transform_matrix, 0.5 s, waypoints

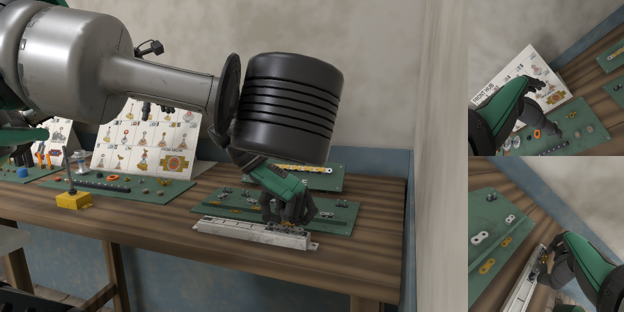R 398 -402 39, 0 0 -100, 8 -100 0, 13, tips 18 27 107, 18 66 108, 6 45 63, -10 42 57, -22 41 52. L 589 24 223, 0 0 -100, -100 0 0, 96, tips 15 12 123, 21 -106 124, 4 -106 125, -13 -107 122, -28 -104 102. Base. Camera -210 -598 370, 86 43 -28, 43 -90 -6
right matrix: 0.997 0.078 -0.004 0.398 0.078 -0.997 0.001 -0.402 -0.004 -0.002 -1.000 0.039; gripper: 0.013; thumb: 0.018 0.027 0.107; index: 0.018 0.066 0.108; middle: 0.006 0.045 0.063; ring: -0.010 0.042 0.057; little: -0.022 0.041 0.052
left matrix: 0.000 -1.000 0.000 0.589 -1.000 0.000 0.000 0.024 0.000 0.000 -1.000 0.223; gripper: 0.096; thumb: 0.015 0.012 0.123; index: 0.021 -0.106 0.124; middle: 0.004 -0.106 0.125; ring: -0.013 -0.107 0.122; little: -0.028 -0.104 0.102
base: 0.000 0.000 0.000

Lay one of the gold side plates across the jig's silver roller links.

right matrix: 0.997 0.079 -0.004 0.402 0.079 -0.997 0.001 -0.401 -0.003 -0.001 -1.000 0.034; gripper: 0.000; thumb: 0.017 0.030 0.105; index: 0.018 0.061 0.106
left matrix: 0.001 -1.000 -0.001 0.589 -1.000 -0.001 0.000 0.024 0.000 0.001 -1.000 0.223
